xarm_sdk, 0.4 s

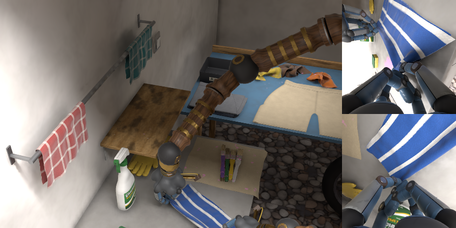R 680 110 945, 10 -17 -98, 47 88 -10, 0, tips 0 -3 174, -25 0 111, 8 13 180, 18 0 144. L 448 234 939, 82 -9 -56, -42 -77 -48, 0, tips 0 5 175, -27 0 110, 0 -13 180, 12 0 139. Base. Camera 279 1205 2206, 27 -76 -59, -95 -32 -1
right.set_servo_cartesian([680.4, 109.8, 944.5, -174.2, 9.6, 152.8])
right.set_gripper_position(0)
right.move_thumb(0.0, -3.2, 173.6)
right.move_index(-25.2, 0.0, 111.0)
right.move_middle(8.2, 12.5, 180.3)
right.move_ring(17.7, 0.1, 144.2)
left.set_servo_cartesian([448.0, 234.5, 939.4, -139.9, -42.4, -57.9])
left.set_gripper_position(0)
left.move_thumb(0.0, 4.7, 174.7)
left.move_index(-27.0, -0.1, 109.8)
left.move_middle(0.3, -13.5, 180.1)
left.move_ring(12.4, 0.2, 139.4)
base.move(0.0, 0.0, 0.0)

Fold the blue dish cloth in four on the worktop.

right.set_servo_cartesian([681.4, 111.5, 944.4, -174.4, 9.7, 152.8])
right.move_thumb(0.0, -1.7, 172.6)
right.move_index(-26.1, 0.0, 114.3)
right.move_middle(6.9, 8.6, 178.4)
right.move_ring(25.7, 0.1, 133.9)
left.set_servo_cartesian([449.1, 235.6, 939.0, -140.4, -42.6, -57.5])
left.move_thumb(0.0, 1.4, 172.6)
left.move_index(-26.2, -0.2, 114.3)
left.move_middle(0.0, -5.9, 176.2)
left.move_ring(17.8, 0.2, 128.9)
base.move(0.1, 0.2, 0.0)
